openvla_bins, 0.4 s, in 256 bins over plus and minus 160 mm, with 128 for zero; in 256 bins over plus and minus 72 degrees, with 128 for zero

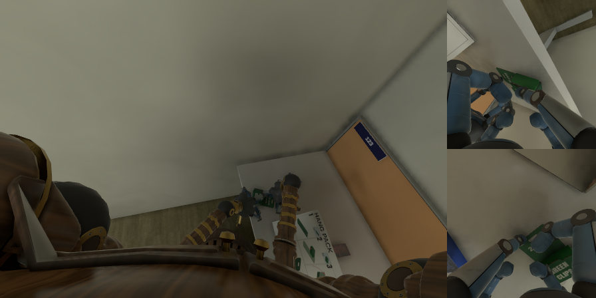R 324 306 1067, 0 52 85, -98 -18 11, 14, tips 0 1 178, 34 0 132, 0 34 132, -34 0 132. L 195 318 1037, 65 12 75, -64 61 46, 10, tips 0 -5 175, 34 0 132, 0 -34 132, -34 0 132. Base. Camera 1089, 0 -52 -85

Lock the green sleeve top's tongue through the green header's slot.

122 127 130 128 128 128 19 128 128 128 128 128 128 128 128 128 128 128 128 128 128 128 128 128 128 46 128 130 129 128 128 128 128 128 128 128 128 128 128 128 128
